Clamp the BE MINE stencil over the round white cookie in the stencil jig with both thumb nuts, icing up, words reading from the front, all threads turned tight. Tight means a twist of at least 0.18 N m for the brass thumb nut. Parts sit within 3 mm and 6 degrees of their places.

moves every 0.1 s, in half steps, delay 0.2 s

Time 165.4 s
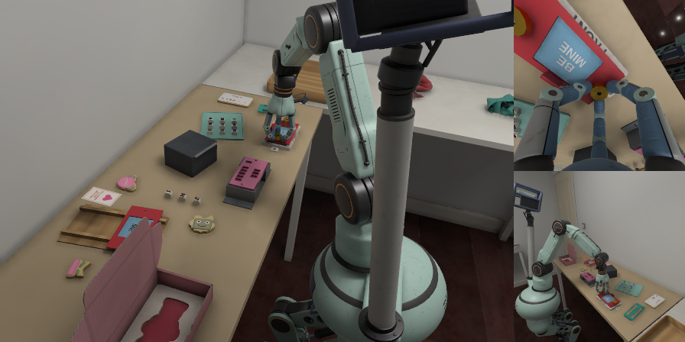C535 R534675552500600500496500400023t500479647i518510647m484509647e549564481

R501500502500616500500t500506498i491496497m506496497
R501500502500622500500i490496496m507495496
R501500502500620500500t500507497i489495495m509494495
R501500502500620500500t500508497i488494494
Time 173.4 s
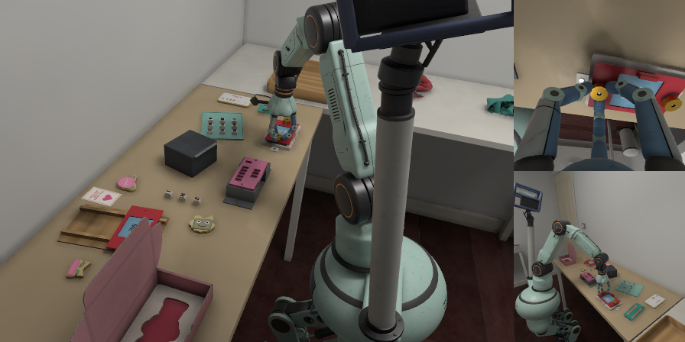C535 R534676552500600500568500574021t500481647i517509646m485508646e549565481

R500500500500618500500t500509496i487495494m509494495
R500500500500620500500
R499500498500622500500
R499500498500620500500t500507497i491496496m507496497
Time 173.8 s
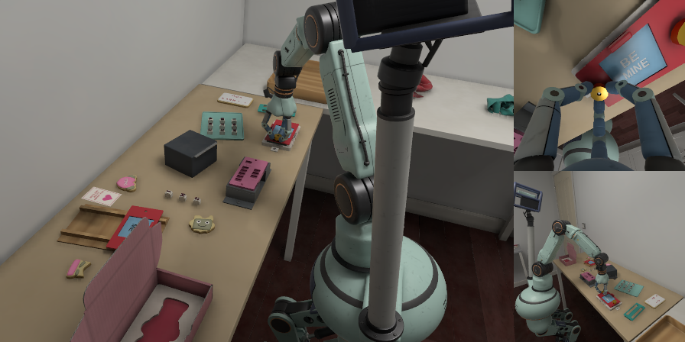C535 R534676552500600500600500494021t500481646i516510646m484508646e549564481

R498500501500620500500t500502499i497498499m502499499
R498500501500612500500t500499500i501500500m499501500
R500500500500570500500t500496500i503501500m497501500
R500500500500526500500t500496500i503502500m497502500
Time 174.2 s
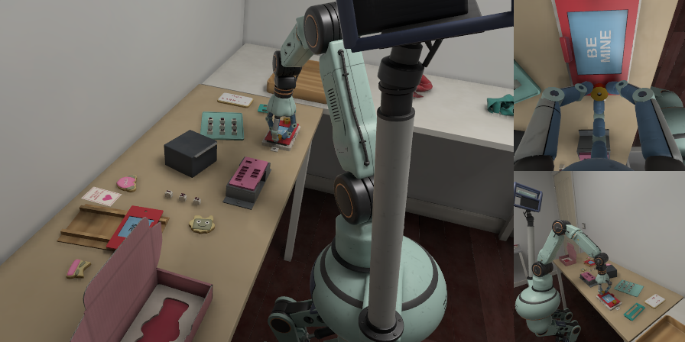C535 R534676552500600500557500418023t500481646i517510647m484509646e549564481

Rt500497500m497501500
Rm498501500
R500500500500492500500t500499500i501501500m498501500
R500500500500450500500i501500500m499501500
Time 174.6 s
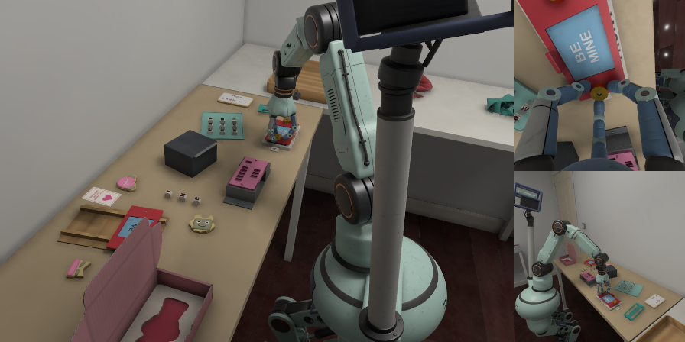C535 R534676552500600500539500408030t500476647i520512647m481511646e549564481

R502500499500404500500m499501500
R502500499500384500500
R502500499500382500500
R500500500500378500500
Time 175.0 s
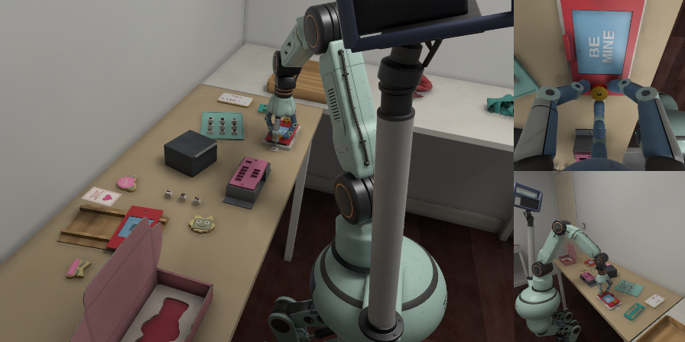C535 R534676552500600500577500436032t500476647i521512647m479511646e549564481

R501500502500378500500
R501500502500380500500
R503500501502380499500
R502500499502380499500
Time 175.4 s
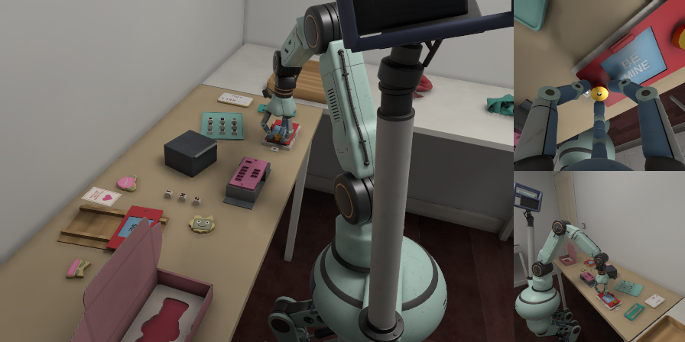C535 R534676552500600500598500520032t500476647i521512647m479512646e549564481

R500500500500380500500
R499500503500380500500
R499500503500380500500
R501500502500378500500
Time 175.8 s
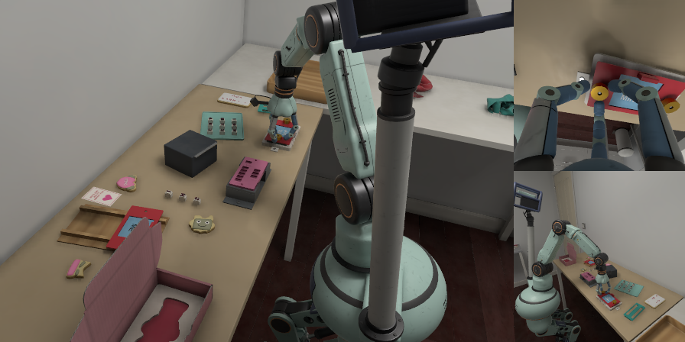C535 R534676552500600500545500589032t500476647i521512647m479512646e549564481

R500500500500378500500
R498500501500380500500
R498500501500380500500
R498500501500380500500
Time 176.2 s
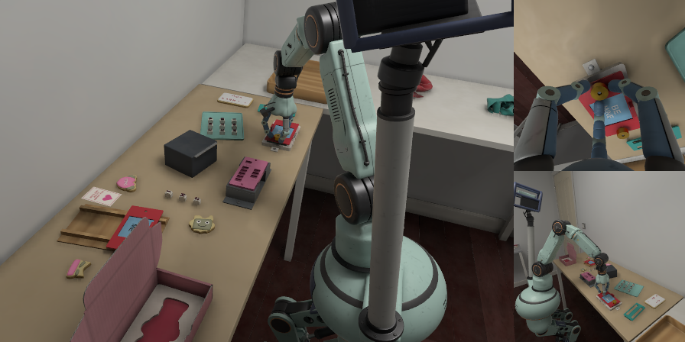C535 R534676552500600500458500591032t500476647i521512647m479512646e549564481

R498500501500380500500
R499500498502380499500
R499500498502380499500
R499500498500380500500
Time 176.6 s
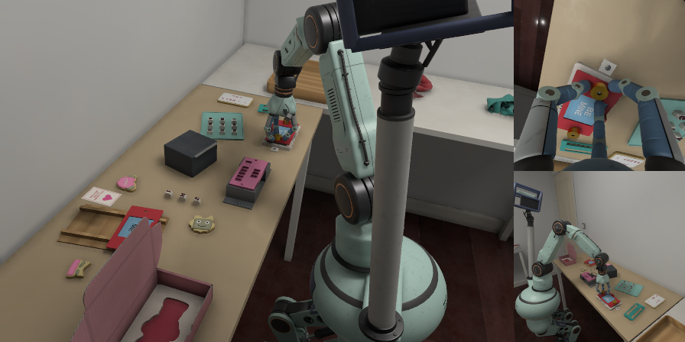C535 R534676552500600500403500524032t500476647i521512647m479512646e549565482

R498500501500380500500
R500500500500378500500
R499500498502380499500t500505500i495497500m504498500
R499500498502380499500
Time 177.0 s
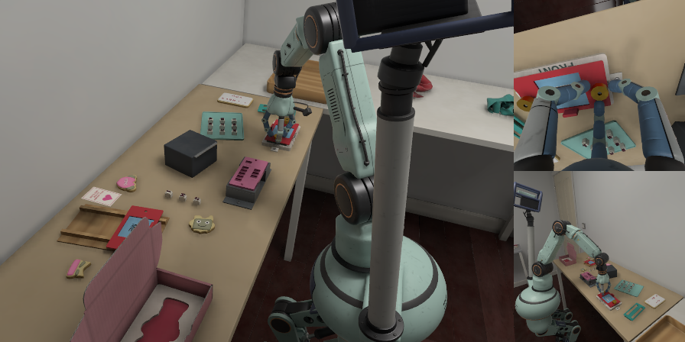C535 R534676552500600500421500439032t500476647i521512647m479512646e549565482

R499500498500388500500t500505500m504498500
R500500500500430500500t500501500i499500499m504498500
R500500500i500499499m504498500
Rt500499500m504498500
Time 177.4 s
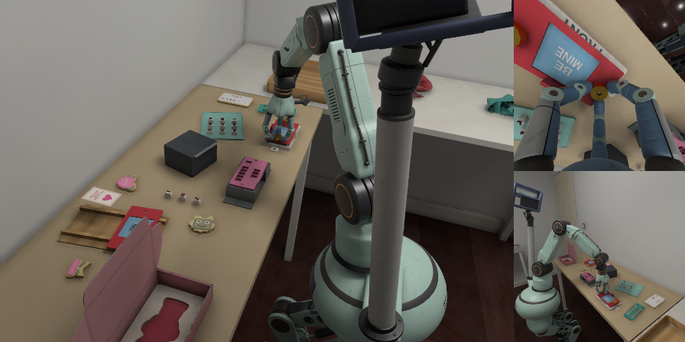C535 R534676552500600500492500400025t500479647i518511647m483510646e549565481

Rt500504498i495496498m503499498
R500500500500508500500t500509496i489493495m508496495
R501500502500548500500t500517492i478487488m519490488
R501500502500594500500t500523488i470483480m527484481
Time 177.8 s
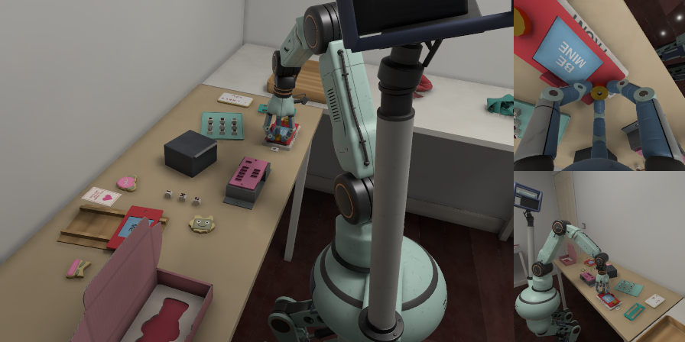C535 R534676552500600500496500400023t500480647i518510647m484509647e549564481

R501500502500614500500t500520490i473485483m523486484
R501498502498618501500t500522488i471484480m526484481
R501498502498618501500t500525486i469482477m529483478
R501500502500618500500t500526485i467482475m530482477
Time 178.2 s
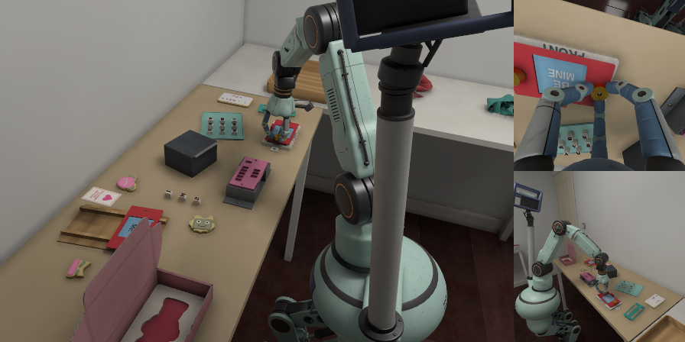C535 R534676552500600500434500425020t500482646i516509646m486508645e549565482

R500498500500618500500
R500498500500618500500t500525485
R500498500500618500500
R500498500500620500500
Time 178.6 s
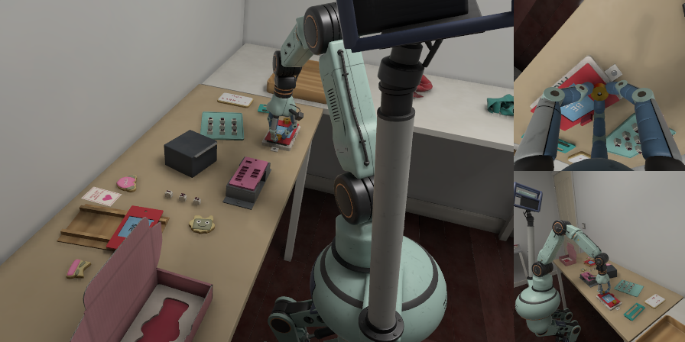C535 R534676552500600500400500503019t500482646i516510646m486508645e549565482

R501498502498618501500
R501498502498618501500
R500498500500618500500
R502498499500618500500
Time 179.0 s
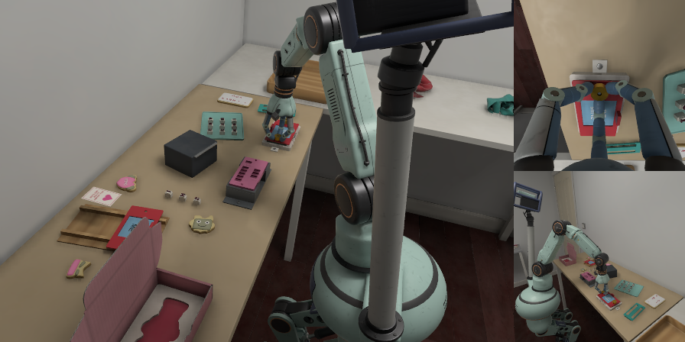C535 R534676552500600499439500579019t500482646i516510646m485508645e549565482

R502500499500620500500
R500500500500618500500
R500498500500608500500
R500498500500598500500
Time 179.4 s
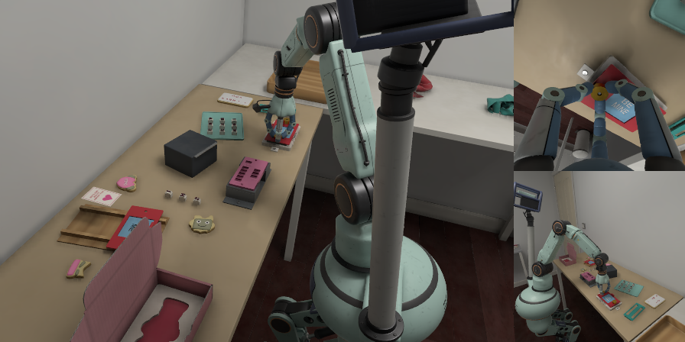C535 R534676552500600500522500597020t500482646i517508646m487510645e549565482

R498498501500584500500i463487474m525479478
R498498501500570500500t500526485i461490474m522476479
R500498500500558500500t500523487i464494478m519473481
R500498500500550500500t500524486i464494477m518470480
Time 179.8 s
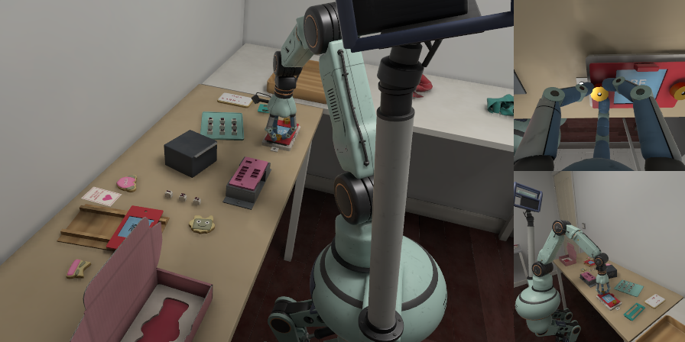C535 R534676552500600500579500562020t500482646i518503646m491515645e549565481

R502498499500540500500t500526485i462495476m520468478
R503498497500530500500i464497477m520467477
R502498495500518500500i465499478m519466477
Ri465501479m518465477
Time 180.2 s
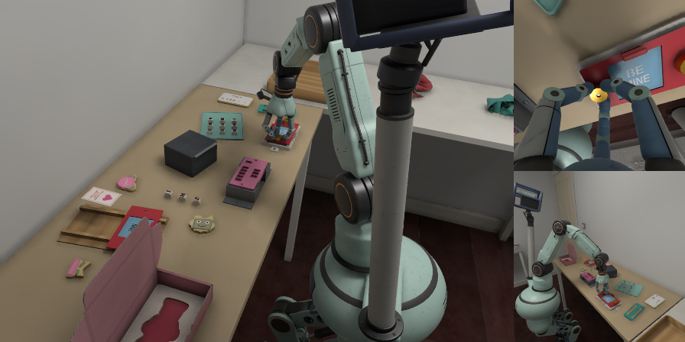C535 R534676552500600500595500532019t500482646i516501645m491516645e549565482

Ri465502479m518464476
Rt501526484i465503479m517463476
R502498495499502498500
R502498495499516498500t501526484i464504479m516461475
R502498495500530500500t501526484i464505480
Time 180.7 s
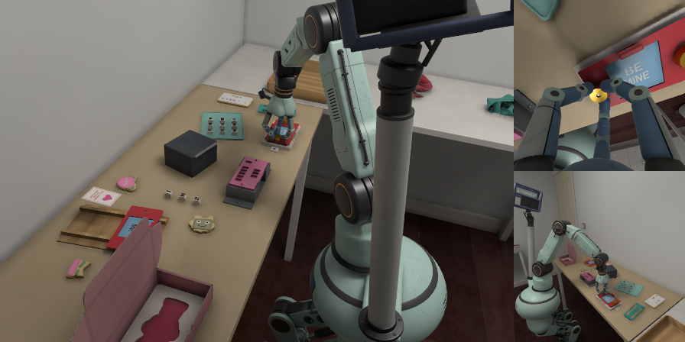C535 R534676552500600500596500527019t500482646i515501645m491516645e549565482

R503498492500534500500t501526484i465506480m516460475
R503498492500530500500t501526484i464507480
Rt501526485
Rt501526484m516460475
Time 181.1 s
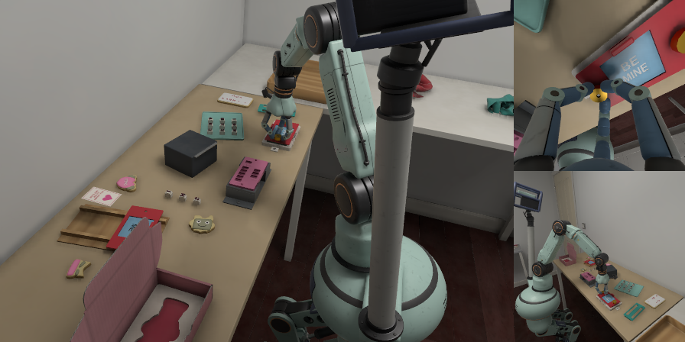C535 R534676552500600501600500508018t500482646i515502645m491516645e549565481

R501500493498504501500t501526484
Rt501526484
Rt501526484
R500500489499502498500t501526485i471499482
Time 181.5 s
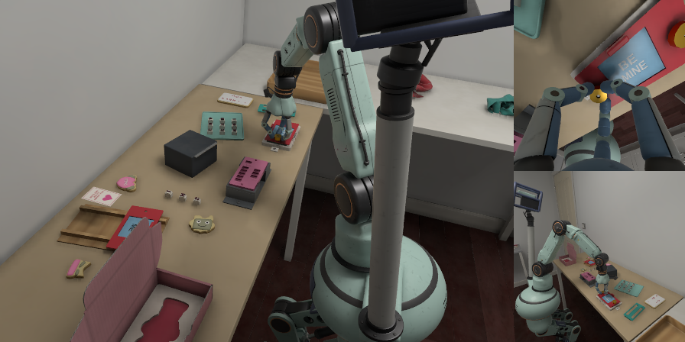C535 R534676553500600501600500503018t500483645i514503644m490517645e549565482

R499500492499516498500t501527484i489474484m518465477
R500500500500530500500t501530481i494475488m522473478
R508500503500532500500t500523486i502484499m524503488
R510498503500526500500t500523487i500490499
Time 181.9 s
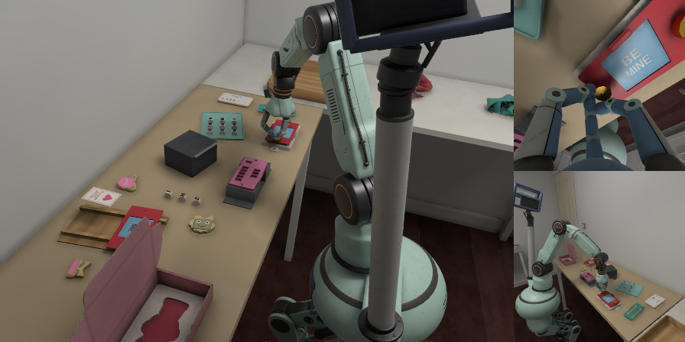C535 R533676551500600500600500494013t500486644i487505630m490488637e549564481

R508498503500514500500i497490496m525503488
Rt500527485i492487492m527500485
Rt500528485i490486491m528499484
Rt500528484i490486490m529499482
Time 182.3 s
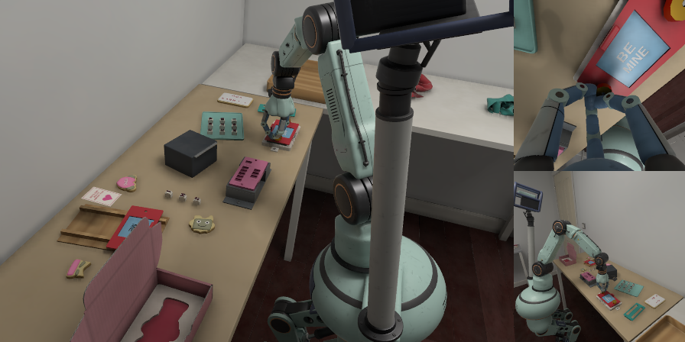C535 R533676551500600500598500479008t500487645i491503635m492489639e549564481

R512502504499504498500t500528482i490486488m530498481
R514504503499518498500t500530481i489485487m531498480
R512504502500530500500
R512504504500530500500
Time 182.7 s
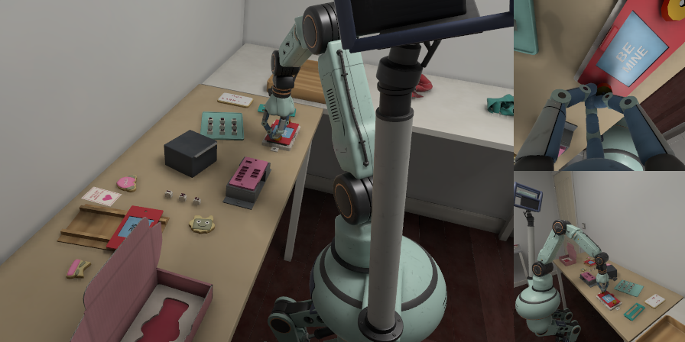C535 R532675551500600500597500476008t500488647i490502636m491489641e549564481

R512504504499526498500t500530480i489485487m532498479
R514504503499516498500t500502499i514500510m505513505
R513504499499506498500
R512504497t500505498i515500509m504514503
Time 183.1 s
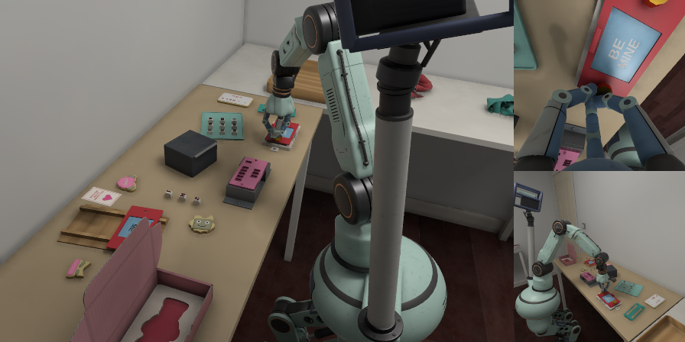C535 R532676552499600500590501456009t500488648i489502636m491489642e549564481

Rt500518491i502494500m518507493
R509508501499504498500t500528484i491488490m528500482
R509508501499532498500t500532479i486485484m534497476
R508506499499558498500m533497477
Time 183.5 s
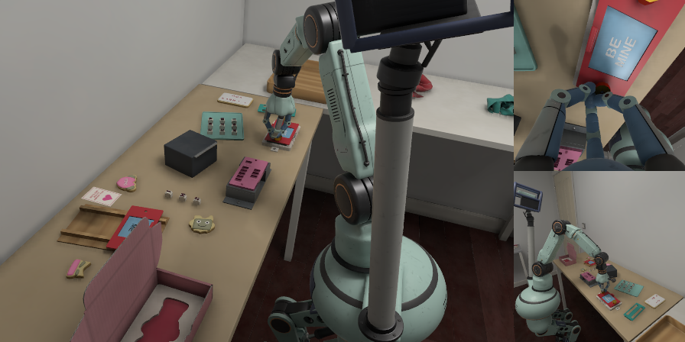C535 R533675552500600500589501455010t500485649i491502638m490489643e549564481

R510506498499564498500t500530480
R512506497497554499500
R514504497497532499500
hold
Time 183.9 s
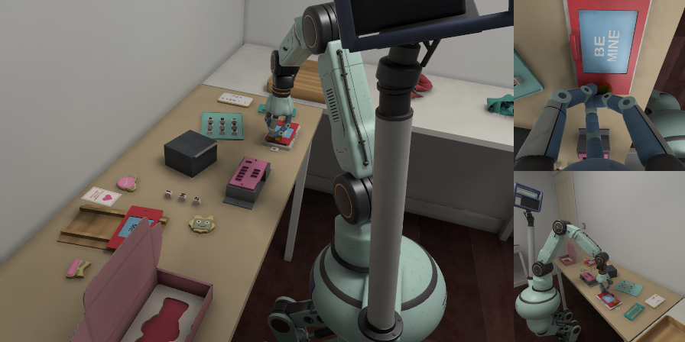C535 R532675552500600501566501424008t500488647i490502637m492488642e549564481

hold
R512494497
R509486496499498498500i488487485m531497478
R512482497499492498500t500520487i497492493m524502485
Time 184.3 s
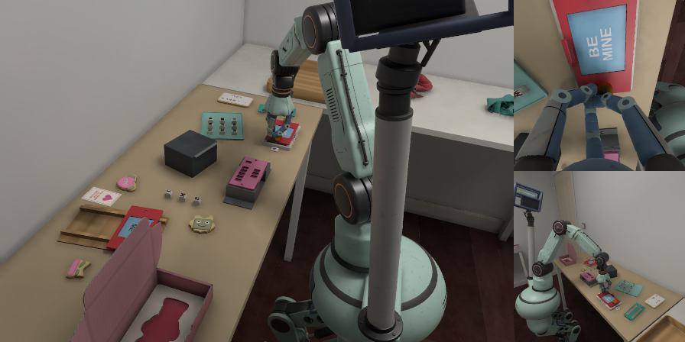C535 R532675552500600500558500419009t500488647i489501637m491488642e548565481

R513484495500482500500t500501496i516503504m506512498
R508492494500462500500t500484501i528510509m490521504
R504496498500442500500t500480504i530510510m488522505
R502500499499428498500t500483504i526509509
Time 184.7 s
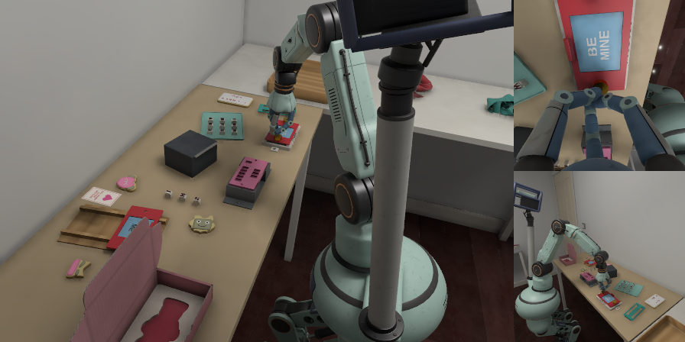C535 R534672552500600500566500425004t500495642i491503636m489489641e549564480

R502502499500420500500m494510502
R502500499500418500500
R503500501502418499500
R501500502502428499500
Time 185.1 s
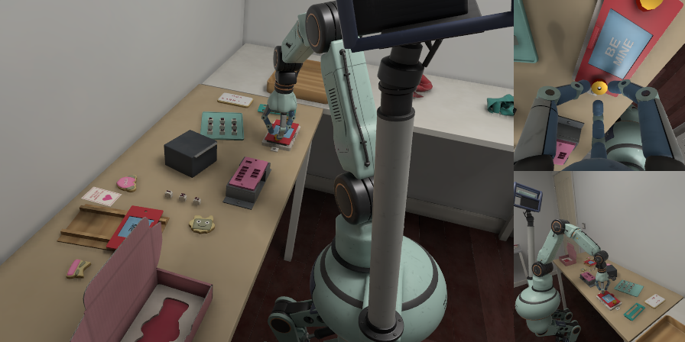C535 R534672551500600500595500470032t500476647i520512646m479511646e549563480

R500500500500442500500
R500500500500466500500
R500500500500488500500
hold
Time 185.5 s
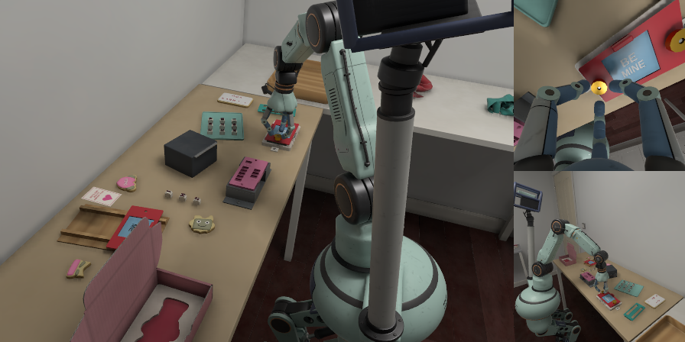C535 R534672552500600500598500518034t500475647i521513646m479513646e550563479

hold
R500508500
R500516500
R500520500
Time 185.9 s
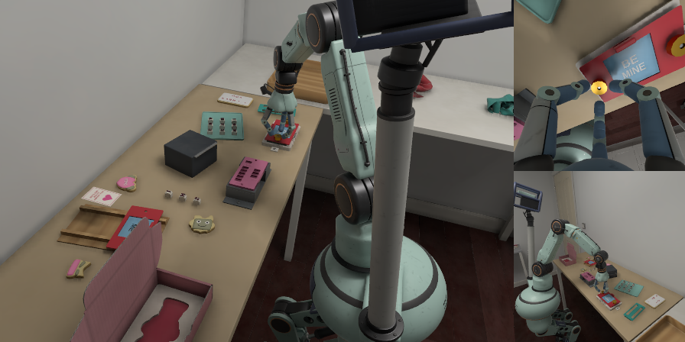C535 R534672552500600500598500520034t500475647i521513646m479513646e550563479

R500516500
R500510500
Rt500505500i496497500m504497500
R500502500
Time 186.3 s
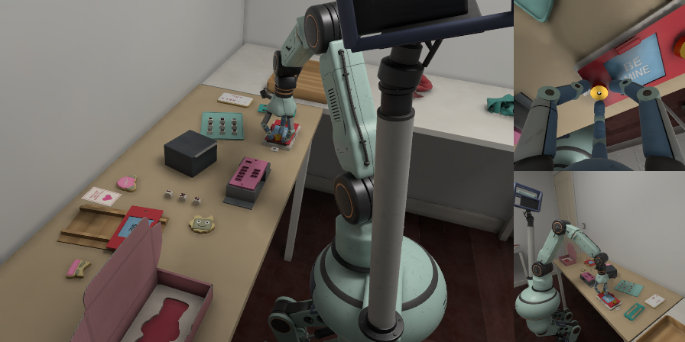C535 R534676552500600500598500520034t500475647i521513646m478513646e549564481

Rt500505500
Ri496498500m504498500
Rt500500499i500499500m504498500
Ri501500500m504498500
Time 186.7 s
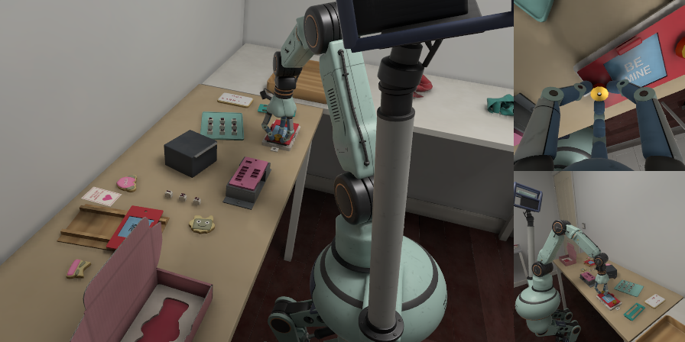C535 R534676552500600500598500520025t500479647i518511647m482510647e549564481

Rt500501500i499499500m501500500
Rt500511496i486493494m511494494
Rt500519492i478487487m520489487
Rt500521490i475486484m523486484
Ri477486485m523487485
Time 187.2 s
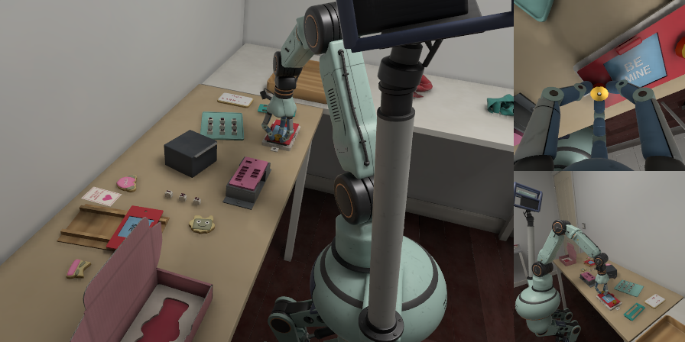C535 R534676552500600500598500520021t500481646i516510646m485508646e549564481

Rt500519490
R500498500500502500500
R500498500500516500500
R500498500500530500500
R500498500500538500500
R500500500500540500500t500520489i474486483m522484484
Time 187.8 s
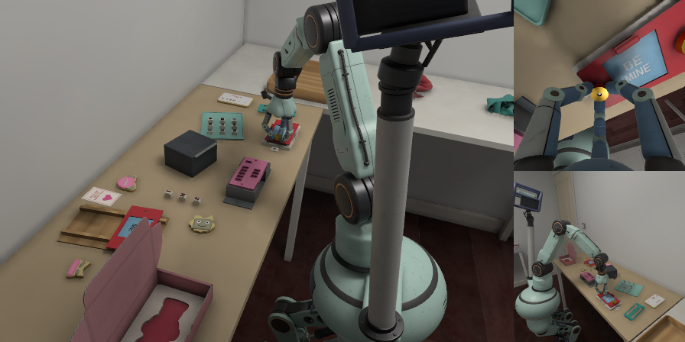C535 R534676552500600500599500512020t500482646i517509646m486509646e549564481

R501500502500538500500t500522487i471486480m524481481
R501498502500532500500t500525485i467486477m526479478
R501498502500520500500t500526485i465487476m526477477
Ri464489476m524476478
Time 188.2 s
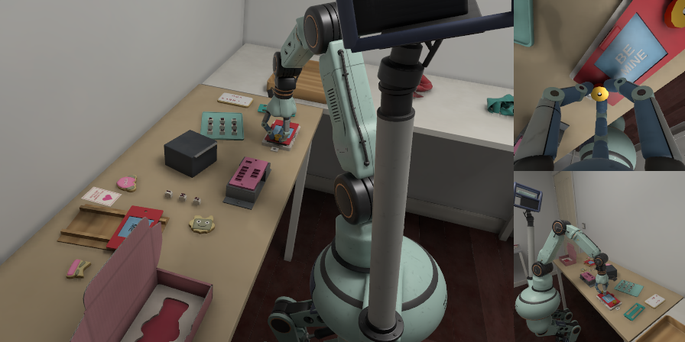C535 R534676551500600500599500485020t500482646i519505646m489512645e549564481

Rm523474478
hold
R503498501500502500500i463491476m523473477
R501498502500510500500
R501498502500518500500i463492476m522472477
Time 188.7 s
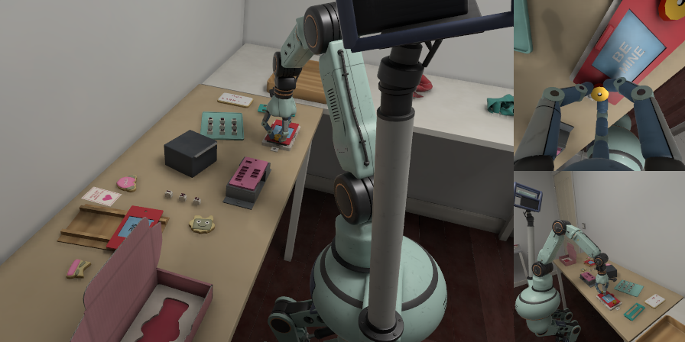C535 R534676551500600500598500479020t500482646i519505646m489512645e549564481

R502498499500522500500m523471476
R501498497500520500500i465494477m523470476
R499498498500512500500
Ri464496477m522468475
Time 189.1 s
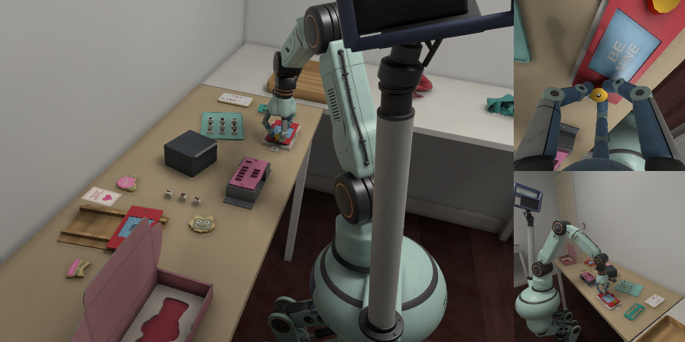C535 R534676552500600500594500467019t500482646i517503645m488513646e549565481

hold
Rt501526485i464498478m522467475
Rt501520489i471495483m520473481
Rt500507497i490498496m507492496
Rt500499500i501500500m499500500
Rt500497500i502502500m497501500
Rt500496500i503503500m496501500
hold
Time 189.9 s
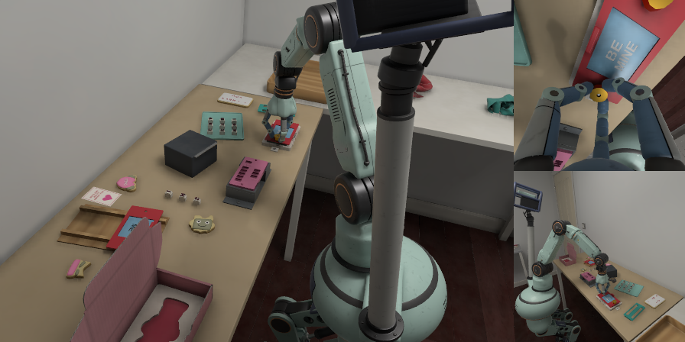C535 R534676552500600500593500464022t500481646i518503646m488514646e549565481

hold
hold
Ri501502500m497500500
R500496500i500504500m496498500
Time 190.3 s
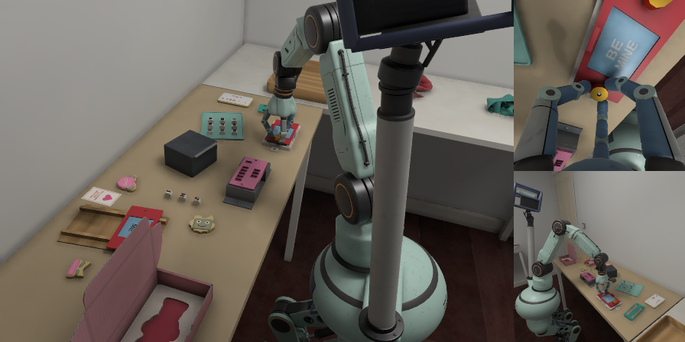C535 R534676552500600500593500464029t500477646i521506646m484515646e549564481

R500484500t500499500i500505500
R502456499i500504501m497498501
R502432499501498502500i500503501
R499424498503492503500
R499430498505486502500m499499500
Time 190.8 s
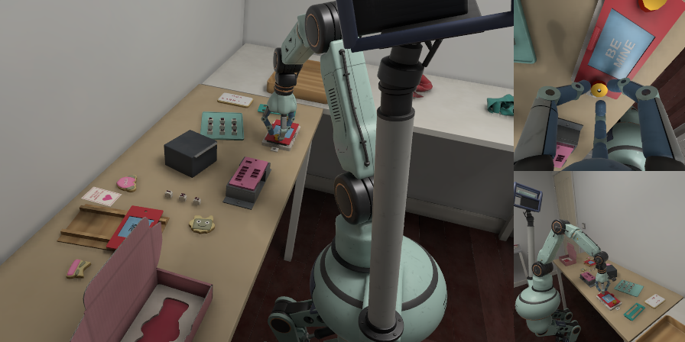C535 R534672552500600500593500464031t500476646i521510646m480513646e550563479

R499436498512480502500
R501444497520474501500
R501448497526470500500
R501454497530466499500
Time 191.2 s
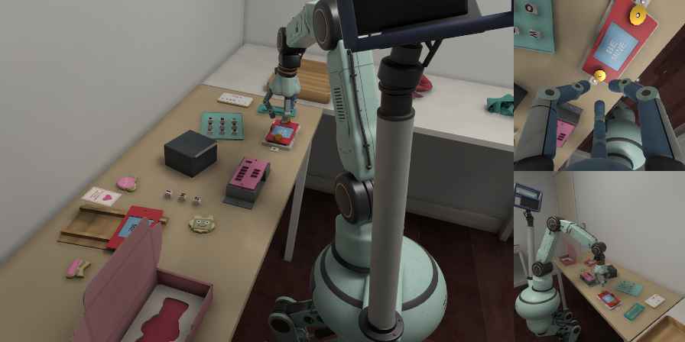C535 R534656552498600505596504473033t500476646i521512647m479512647e552558471

R501460497533462497500
R500464496537462496500t500496501i503502500m497502500
R500470496540462492500
R500474496541460490500t500494500i505503500m495503500
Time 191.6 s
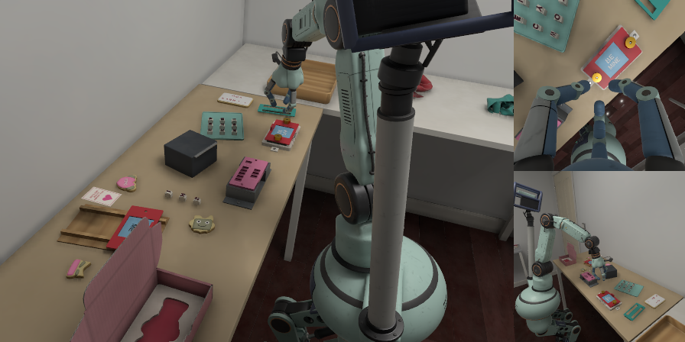C535 R534646552494596526600506499033t500476646i521512647m479512647e556553457

R501478497542462487500t500494500i505503500m495503500
R501482497541464485500
R501488497538468482500t500494500i506504500m494503500
R501490497534472482500
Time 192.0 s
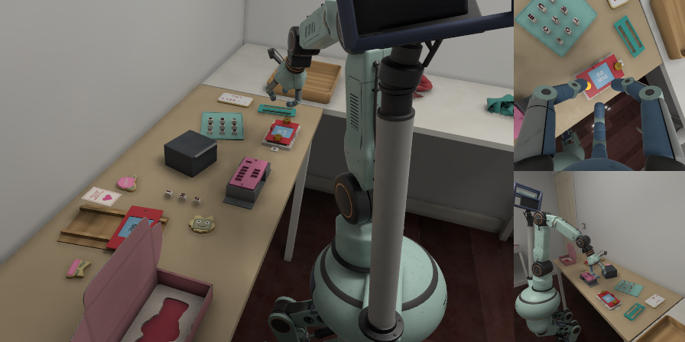C535 R534640552489585552596495529043t500470647i526515647m474515647e559550442

R501492497525474481500t500492500i507504500m493504500
R500494500515478483500t500495500i504502500m496503500
R500496500507484486500t500494500i506503500m494503500
R500498500503490490500t500496500m496502500
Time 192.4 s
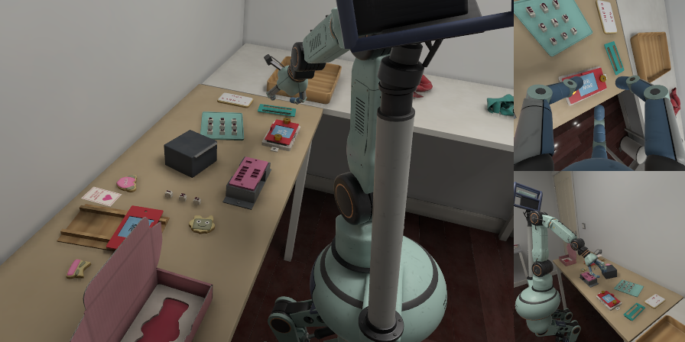C535 R534637551485571568585473546057t500463647i531518647m469518647e562549435

R500498500501492493500
R500500500502494495500
R500500500
R500500500499500498500
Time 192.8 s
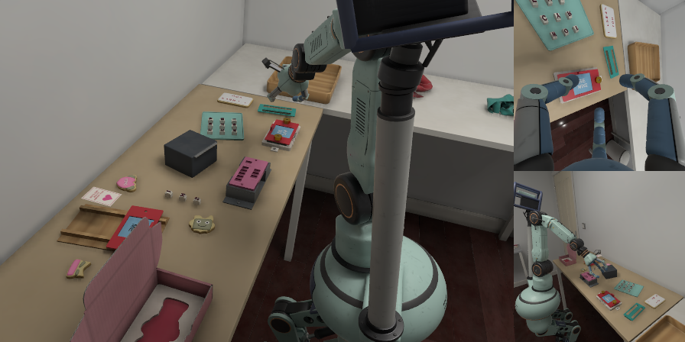C535 R534636552485570570577465553069t500458647i537521647m463521647e562549434

hold
hold
hold
hold
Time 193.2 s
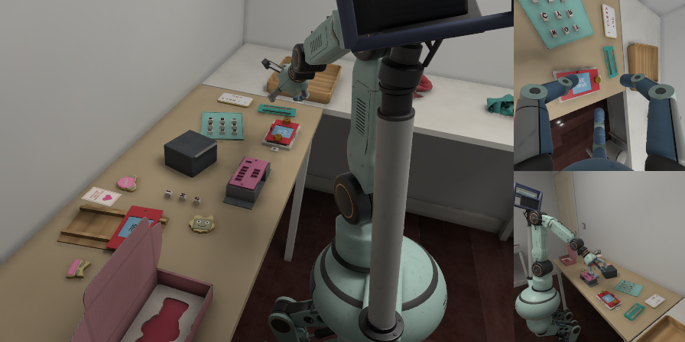C535 R534636552485570570576463553069t500457647i537521647m463521647e562549434

hold
hold
hold
hold
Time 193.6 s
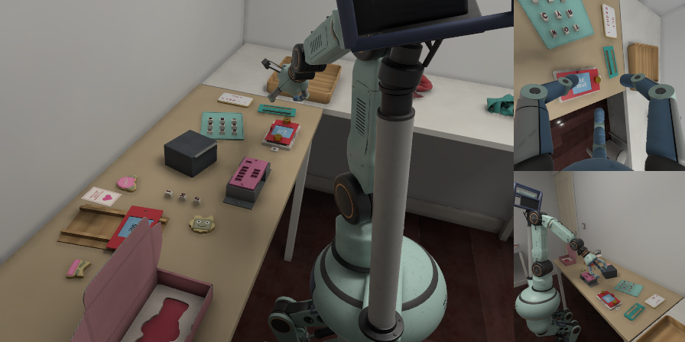C535 R534636552485570570576463553069t500457647i537521647m463521647e562549434

hold
hold
hold
hold
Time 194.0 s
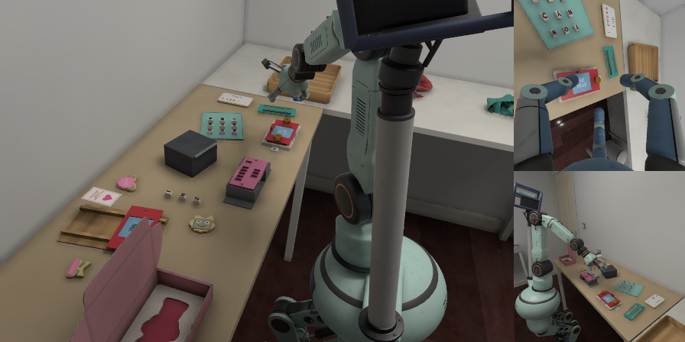C535 R534636552485570570576464553069t500457647i537521647m463521647e562549434

done
